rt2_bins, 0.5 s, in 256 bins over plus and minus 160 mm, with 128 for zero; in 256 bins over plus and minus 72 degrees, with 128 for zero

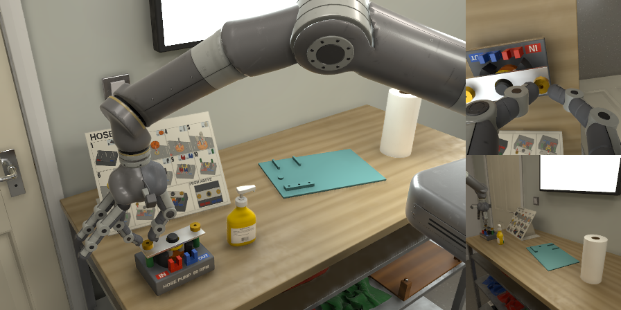R 455 561 959, 0 0 -100, 6 100 0, 10, tips 0 -18 176, 30 124 157, 0 16 178, -30 125 157. Base. Camera -308 716 1535, 80 -38 -46, -44 -90 -1

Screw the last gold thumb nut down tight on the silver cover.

0 126 127 127 128 128 216 238 128 128 128 128 128 128 128 128 128 128 128 128 128 128 128
